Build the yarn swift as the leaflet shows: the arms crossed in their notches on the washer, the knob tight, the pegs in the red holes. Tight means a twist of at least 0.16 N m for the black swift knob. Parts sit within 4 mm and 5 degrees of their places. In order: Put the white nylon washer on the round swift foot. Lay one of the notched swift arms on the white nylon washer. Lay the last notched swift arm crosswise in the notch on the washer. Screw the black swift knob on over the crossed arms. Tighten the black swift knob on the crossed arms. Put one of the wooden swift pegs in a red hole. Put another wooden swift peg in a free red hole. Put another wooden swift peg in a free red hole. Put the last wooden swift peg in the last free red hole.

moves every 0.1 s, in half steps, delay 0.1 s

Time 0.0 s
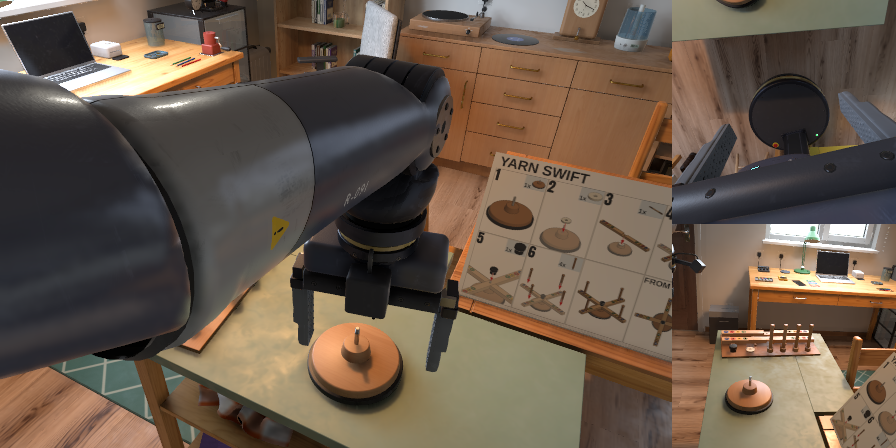C535 R508587325499600500597501476110e470507254

hold
B501502499
B505508498
B509515495
R497500503 B514522493
B518529490
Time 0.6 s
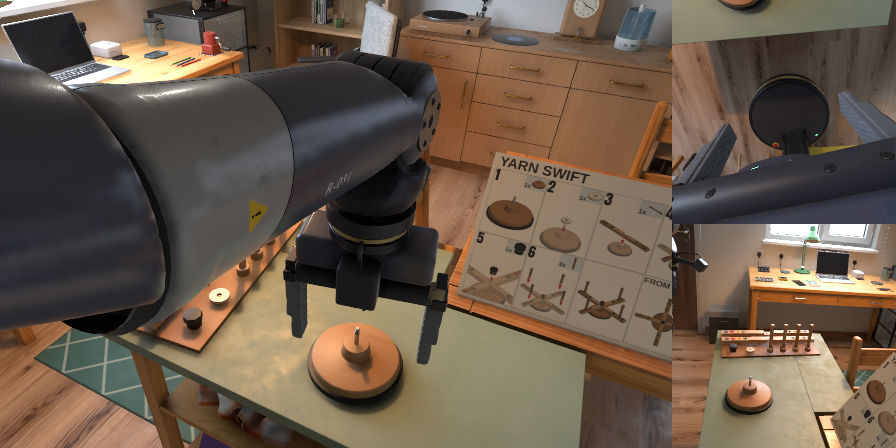C535 R503587331499600500597501474110e466507259

B522536488
B526542487
B529547485
B532551483
B534554482
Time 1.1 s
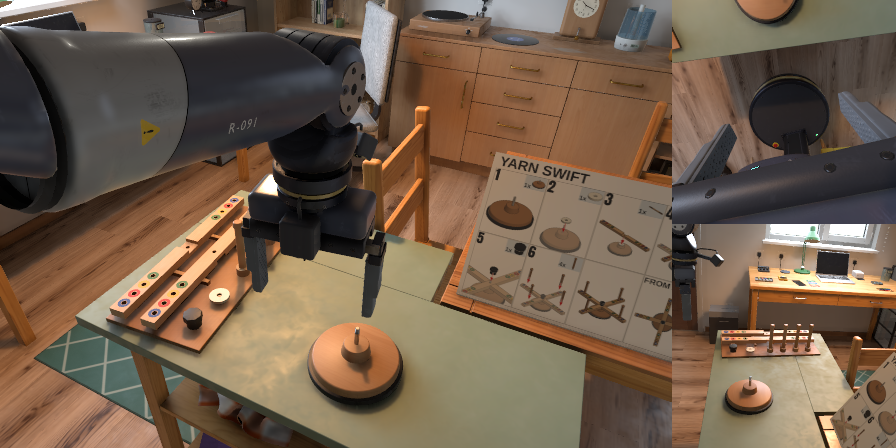C535 R491587347499600500595501469110e448507279

B535555482
B536557481
B537558481
B536557482
B535556482
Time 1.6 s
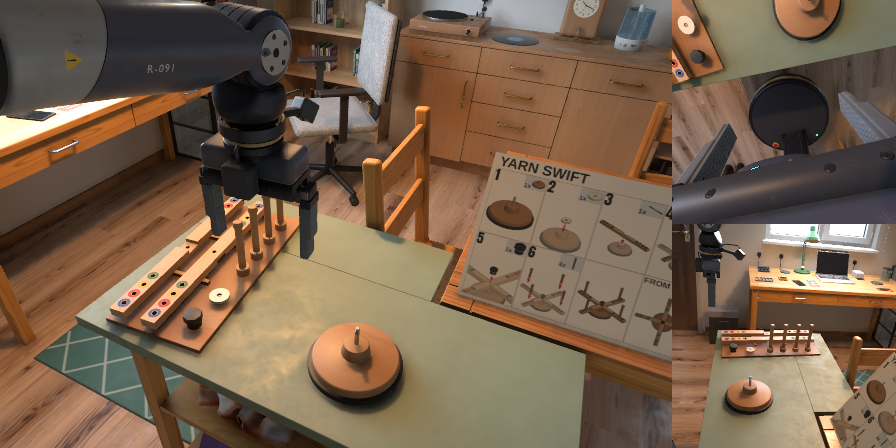C535 R475587372499600500593501463110e427507307

B534554482
B531550484
B529545485
B526540486
B521535489
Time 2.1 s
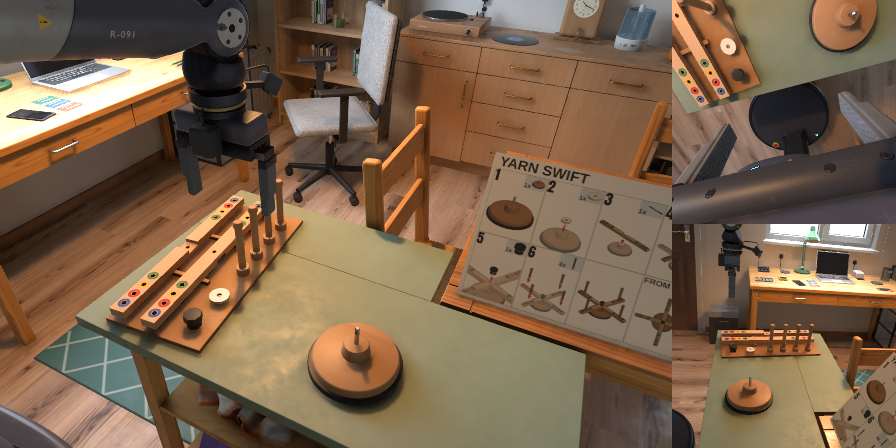C535 R462587394500600500590500457110e411507331

B517529491
B514522493
B509514495
B504507498
hold
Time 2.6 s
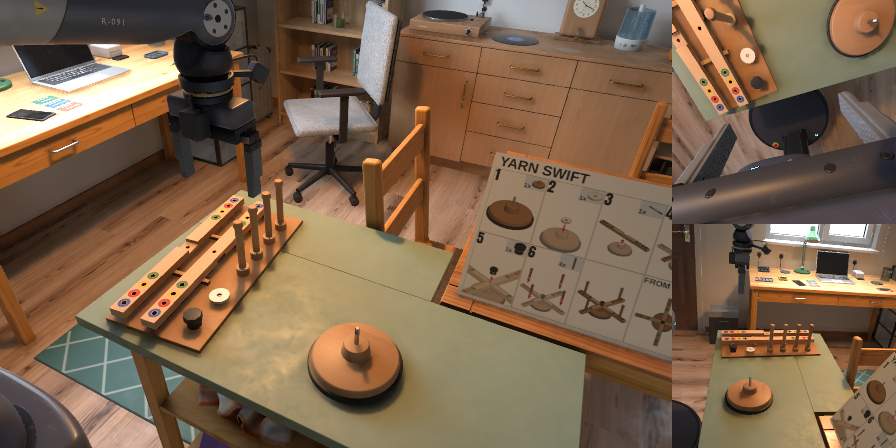C535 R458587403500600500589500455110e405507341

hold
hold
hold
R495520506500500500460
R489544514500498500460
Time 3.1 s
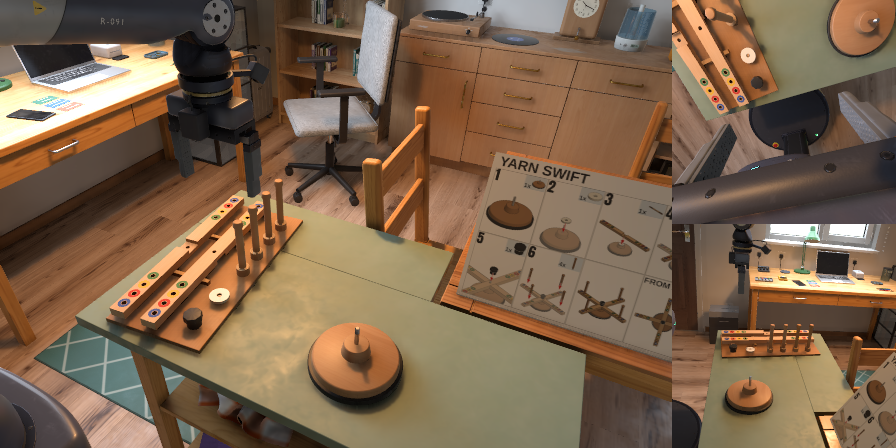C535 R457589403500600500589501455107e406507342

R484568523500496500460
R478584529500496500462
R475594532500496500500
R475596532500494500500
R477592530
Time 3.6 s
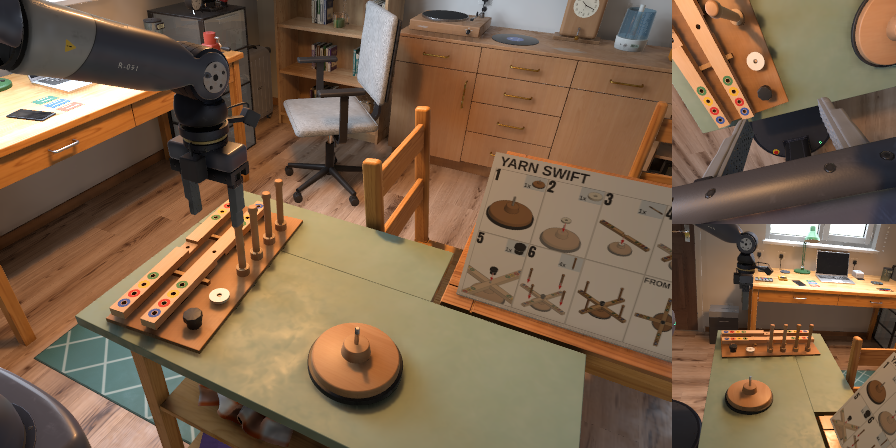C535 R452612411499600499591500459062e411511353

R478590529501496499500
R480586527501496499500
R481580526503496500500
R481580526501496501500
R481576523500496500500
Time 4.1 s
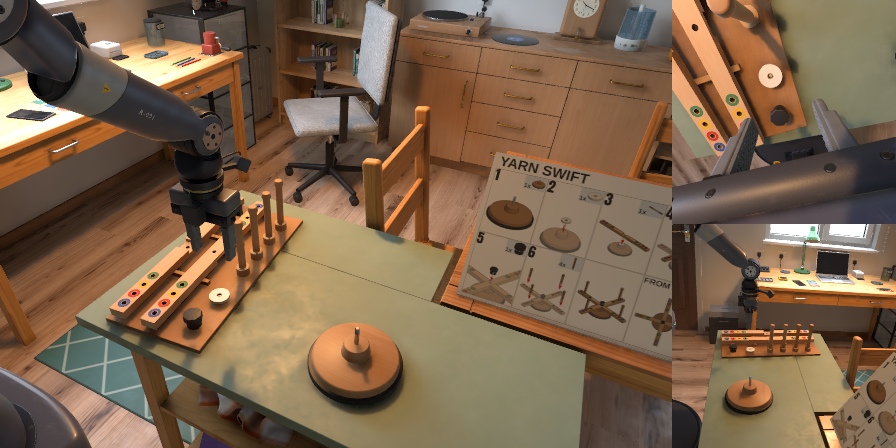C535 R446637419500600500592500462060e416519368

R484560520
R488544513503498500500
R495522506
hold
R501498499500500500500
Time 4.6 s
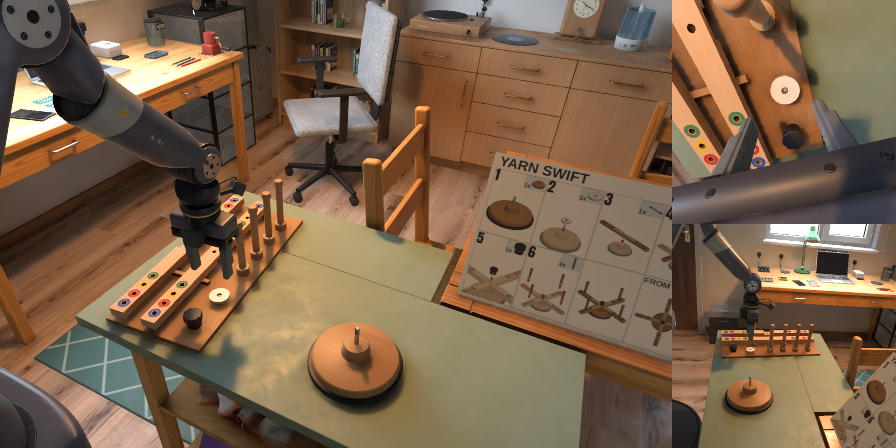C535 R444647423500600500593500463060e418524375

hold
R500500497
R500514500
R501530501
R504546501
R506554503
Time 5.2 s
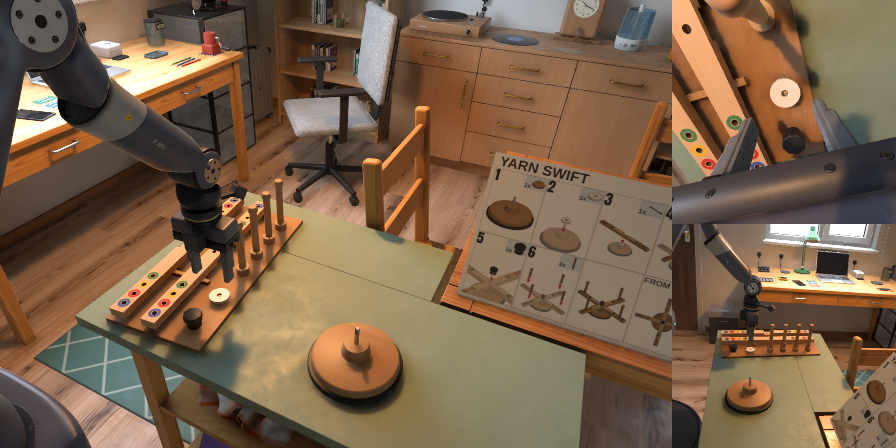C535 R444653423500600500593500463060e420528379

R504552501
R503546500
R501532499
R499520499
R499508499
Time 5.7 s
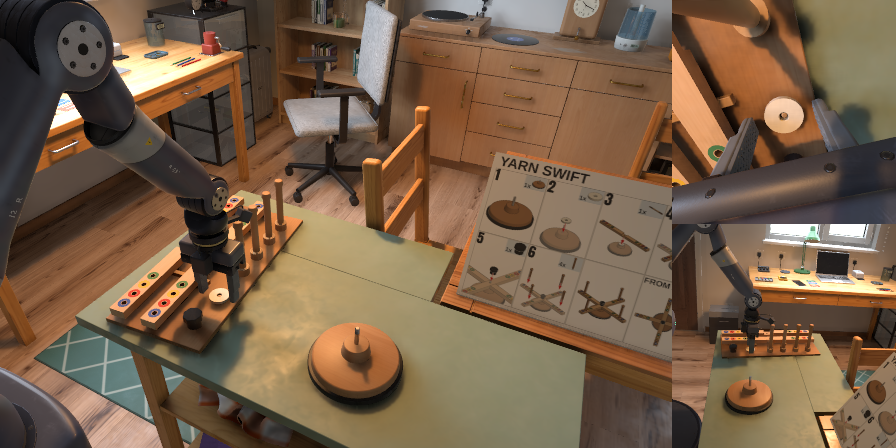C535 R445664424500600500593500463060e424535385

hold
hold
R500500497500500500460
R500500497500500500460
R501500499500500500460
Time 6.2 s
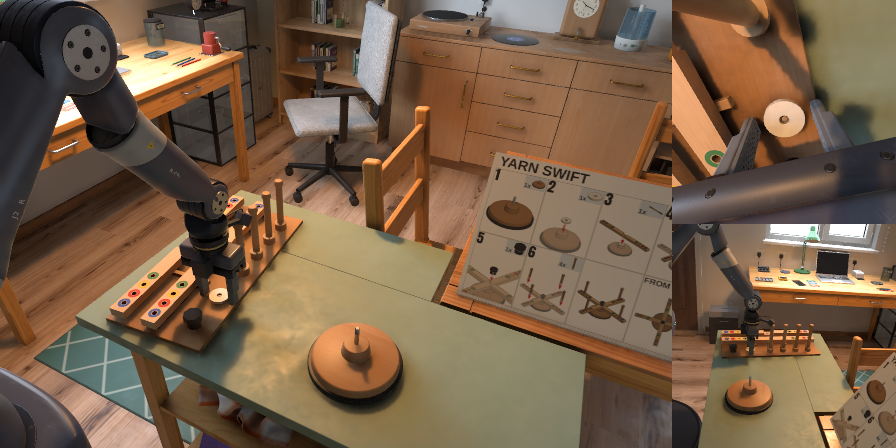C535 R445665424500600500593500463046e424535385

R500498500500500500460
R499498499500500500460
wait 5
R500498497
hold
hold
R501478499
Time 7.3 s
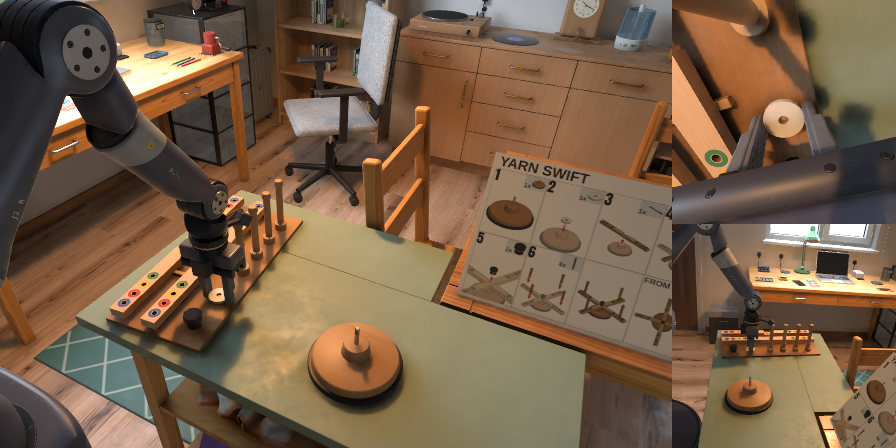C535 R445665424500600500593500463039e424535385

R507458496
R528450482
R552450472
R570456464
R579462459
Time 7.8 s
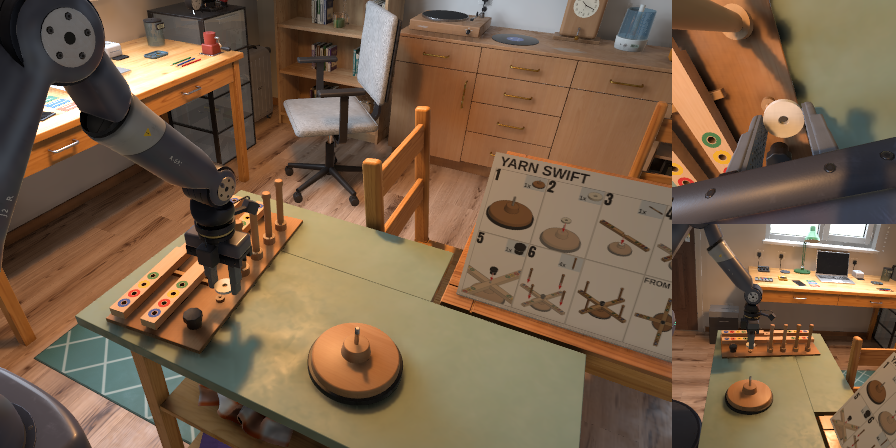C535 R455653419500600500593500463039e426528376

R582466457
R582466457
R582468457
R581468458
R582472457
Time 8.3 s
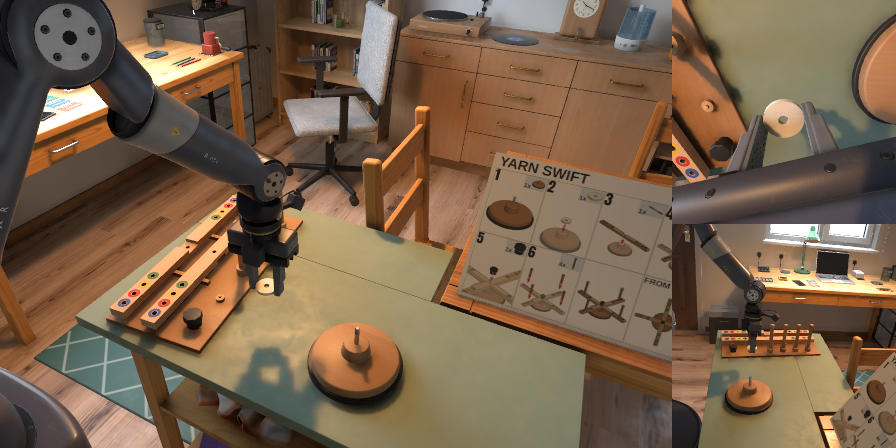C535 R478643407500600500593501463039e434526366

R579478457
R574488460
R565496466
R560504469
R556508470
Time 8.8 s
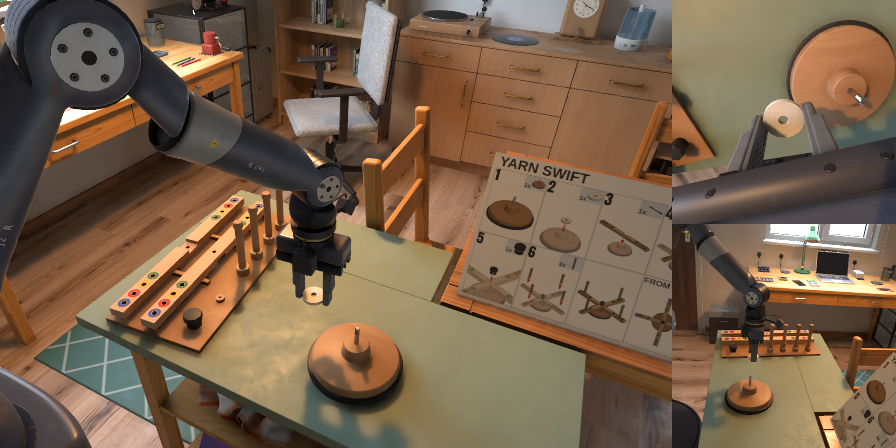C535 R498641397500600500593500463039e444530360

R546510475
R532508481
R517504491
R504500496
hold
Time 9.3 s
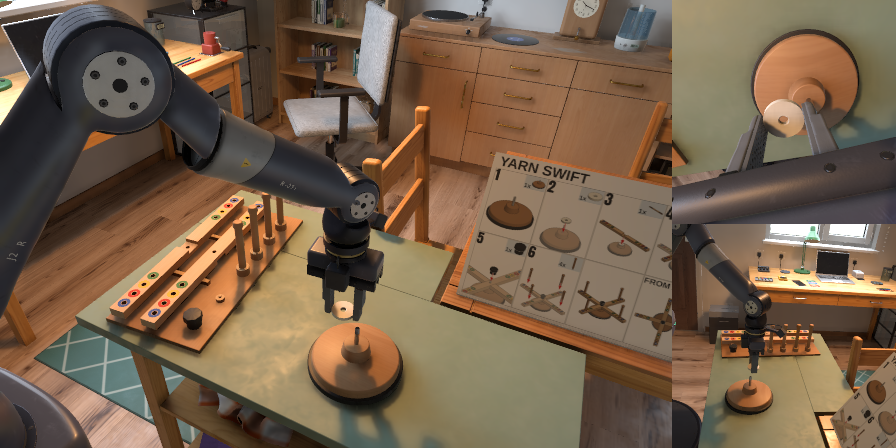C535 R505643393500600500593500463039e448533359

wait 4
R497500500
hold
hold
R500498500
hold
R504500493
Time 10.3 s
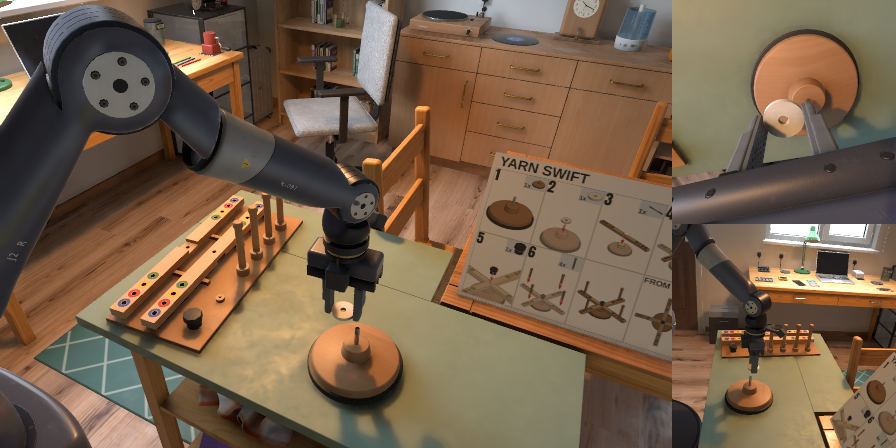C535 R505643393500600500593500463039e448533359

R516504480
R525508474
R526508472
R519508480
R507508490
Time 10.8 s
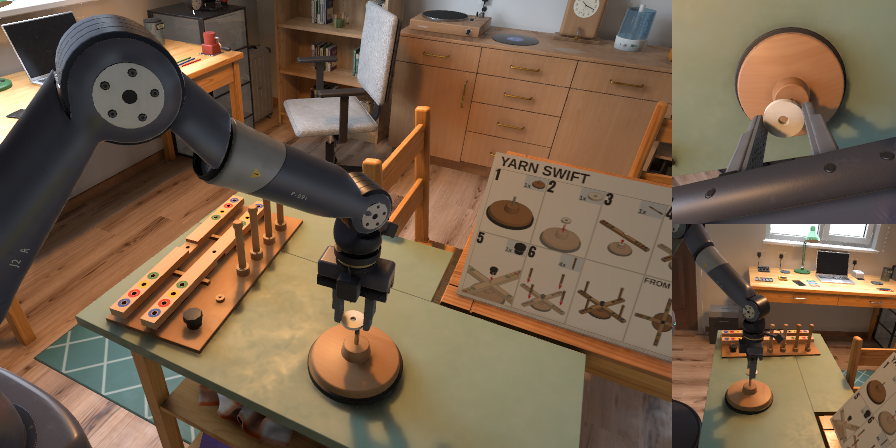C535 R511645388500600500593500463039e452535357

R500508497
R499508499
R500510500
R499510499
R499512499
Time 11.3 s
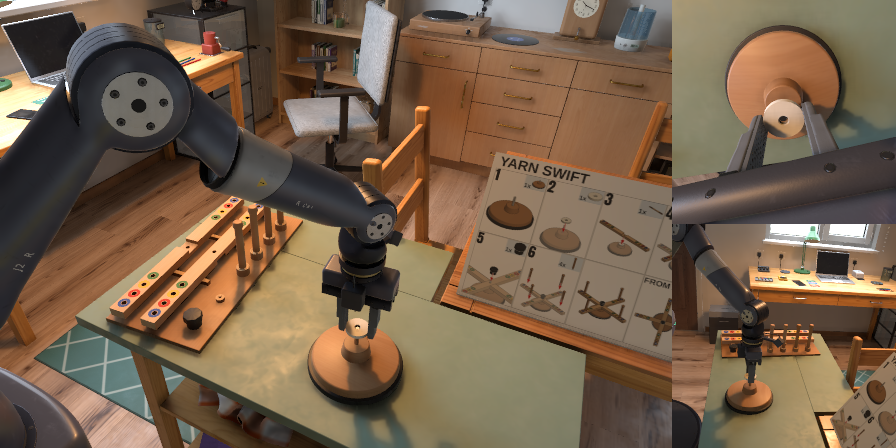C535 R511648387500600500593500463039e453537357

R499514499
R499510499
hold
hold
hold
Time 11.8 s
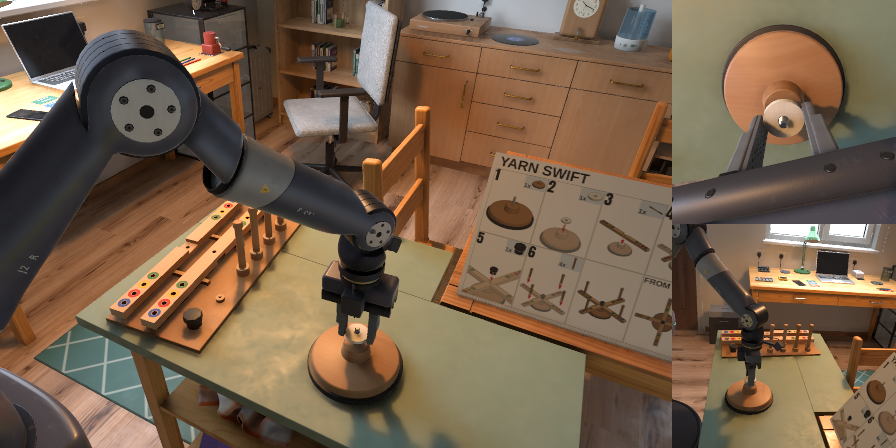C535 R511650387500600500593500463039e454538357

R499510499
R499520499
R499522499
R499518499500500500521
R499510499
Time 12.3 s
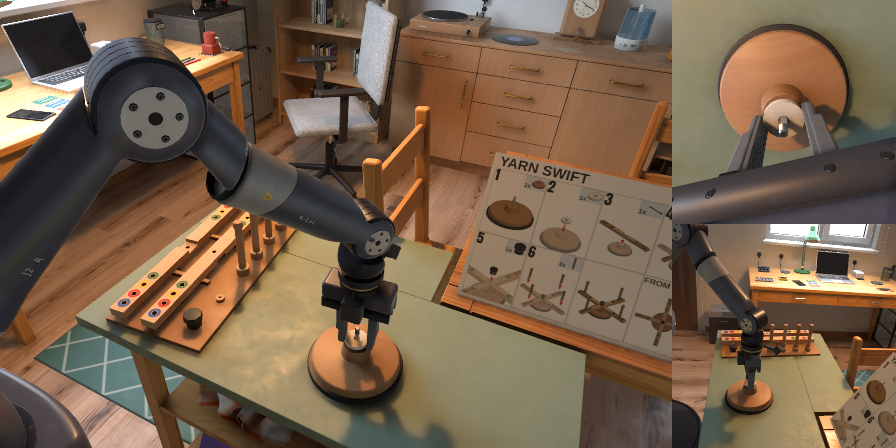C535 R511655387500600500593500463048e456540358

hold
hold
hold
hold
R500478500
R497454503500500500492
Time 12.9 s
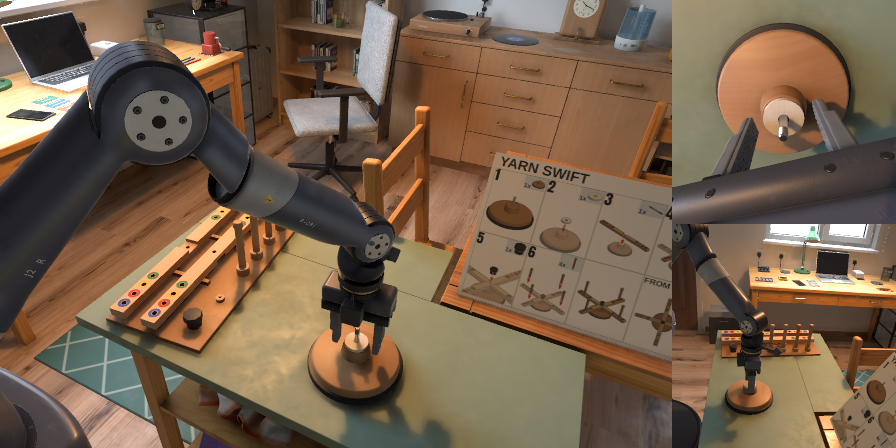C535 R511655387500600500593500463060e455540358

R486434509
R474426519
R454434537
R435448551
R428454559
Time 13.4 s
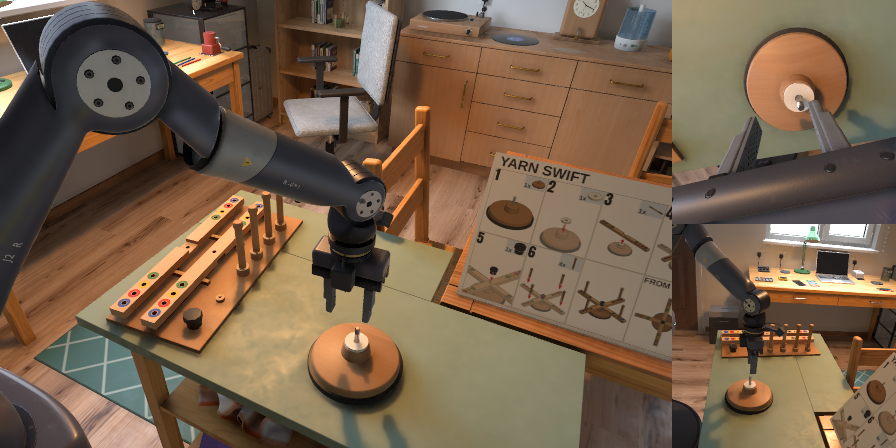C535 R503638394500600500593500463052e444529359

R430456557
R430456557
R427456557
R427462557
R427468560
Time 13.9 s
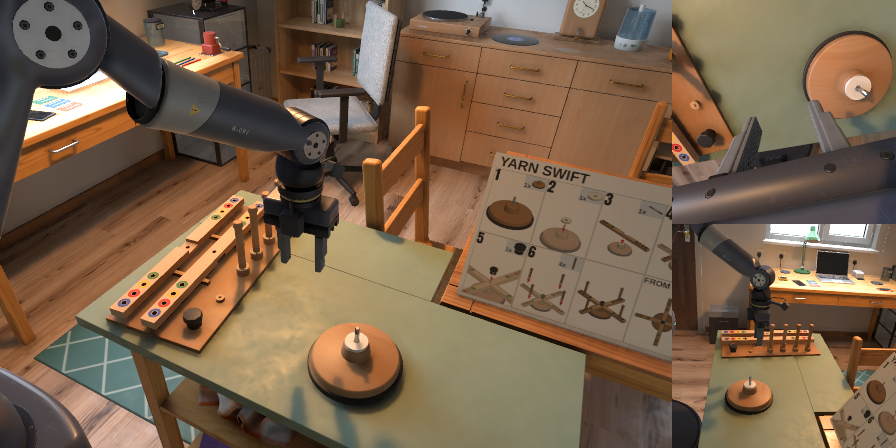C535 R481625412500600500593500463052e430522362

R424476560
R424486560
R423494562
R421500563
R423510562
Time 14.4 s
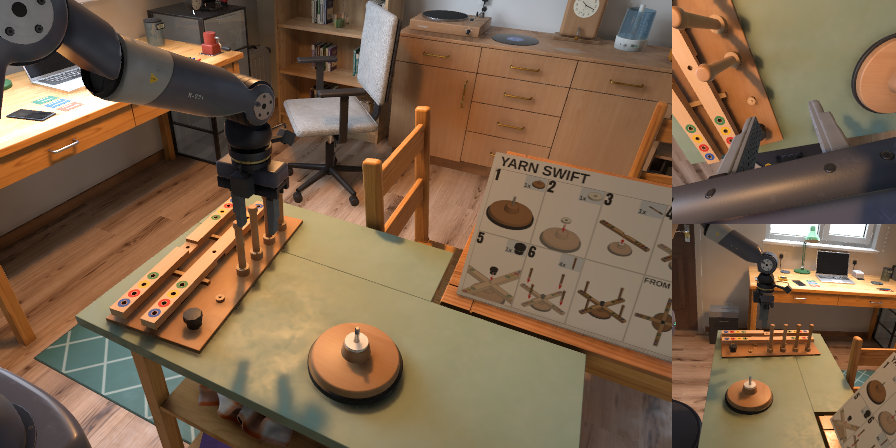C535 R460622429500600500593500463052e420521369

R423516562
R427522560
R425526562
R427532557
R428538556
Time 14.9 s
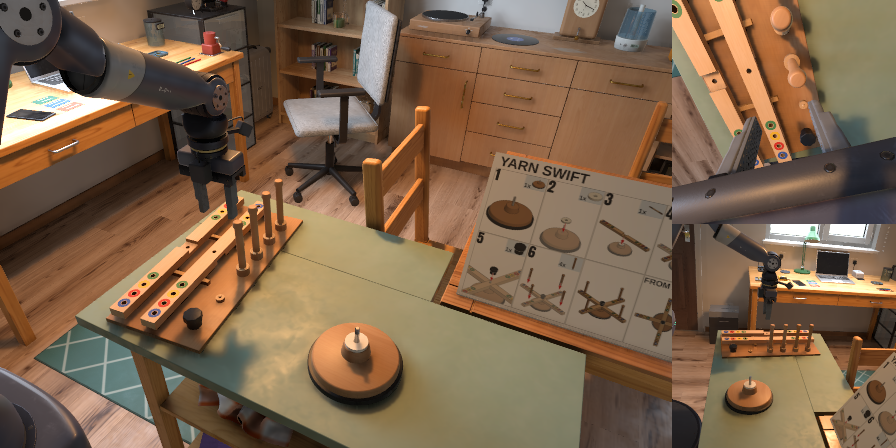C535 R441627445500600499593500463052e413526380

R438542549
R445546544
R450550538
R453550535
R465542528
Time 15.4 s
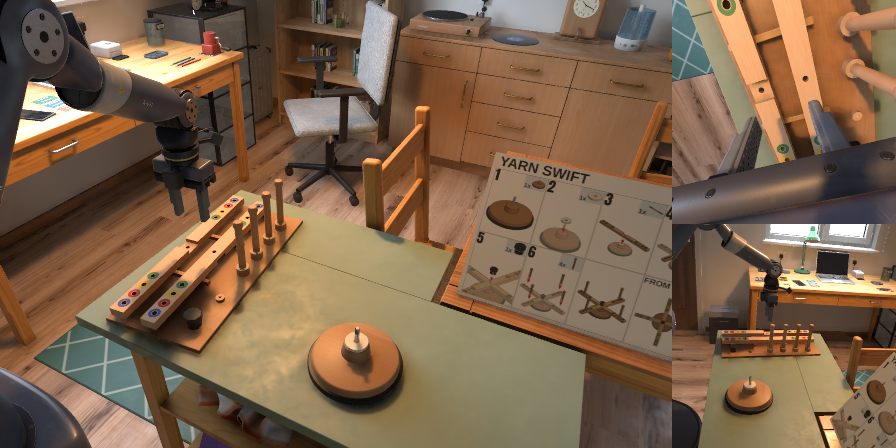C535 R425641458500600499593500463052e408536392

R476532516
R489516506
hold
hold
hold
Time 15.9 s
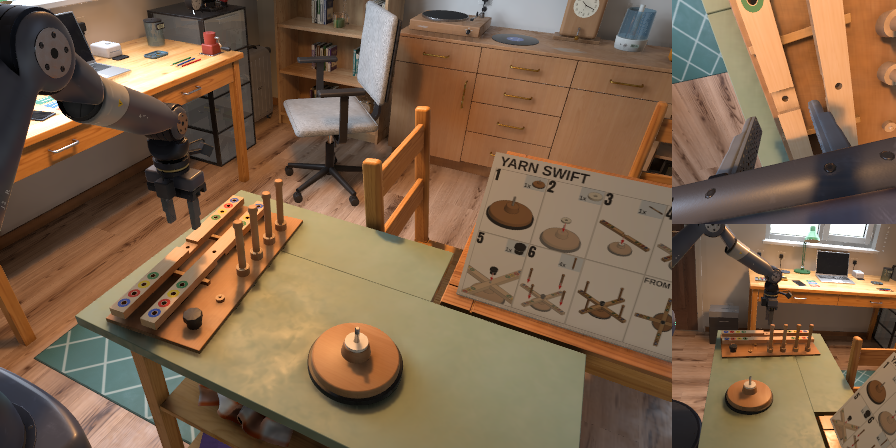C535 R421646461500600500593500463052e406539395

hold
hold
R503496497
hold
R501498496
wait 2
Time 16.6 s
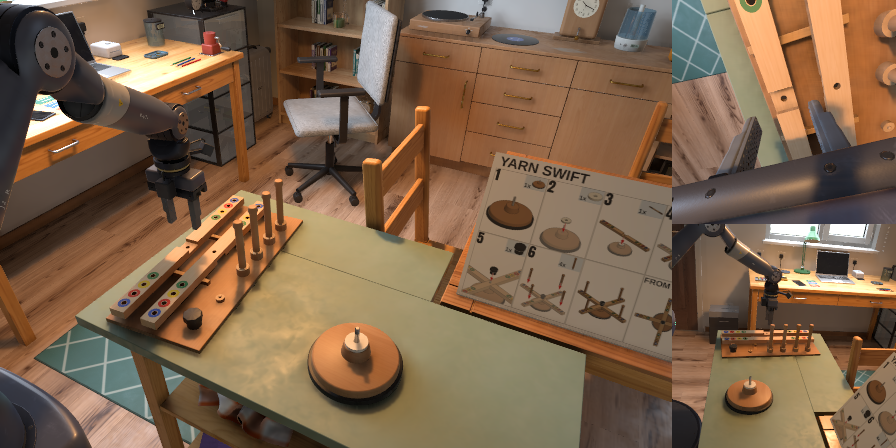C535 R421646461500600500593500463052e407539395

R503512508
R508528518
R511544527
R512550528
R508550518
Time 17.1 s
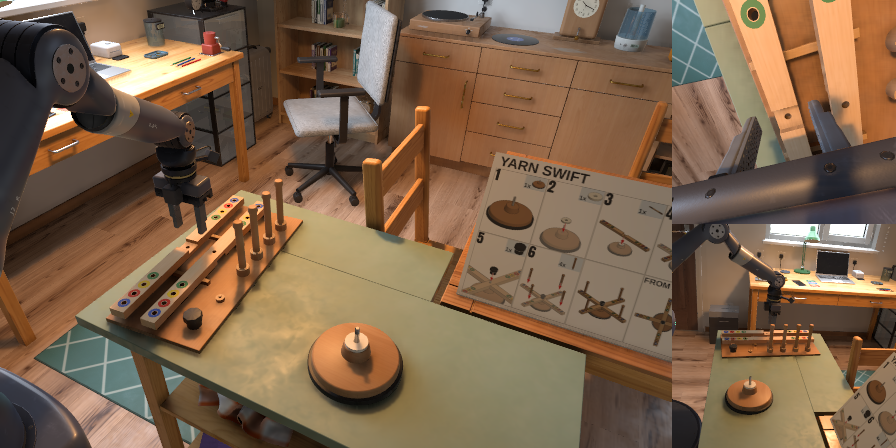C535 R423655467500600499593500463052e408547401

R504544507
R500536500
R500524500
R500510497
hold
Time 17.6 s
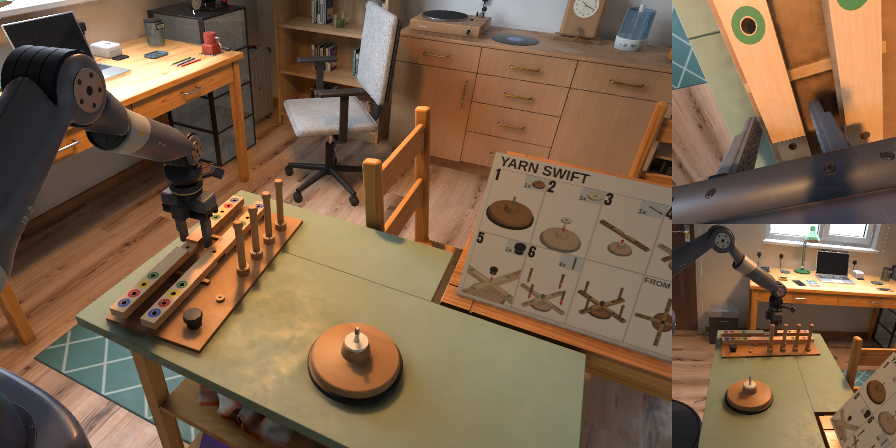C535 R423664468500600499593500463052e409553404

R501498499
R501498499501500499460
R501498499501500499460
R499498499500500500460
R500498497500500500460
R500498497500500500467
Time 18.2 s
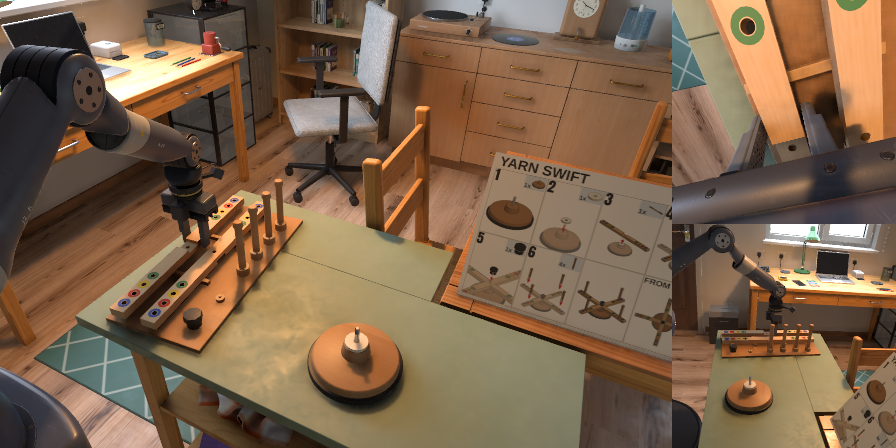C535 R423664468500600500593500463032e409553404

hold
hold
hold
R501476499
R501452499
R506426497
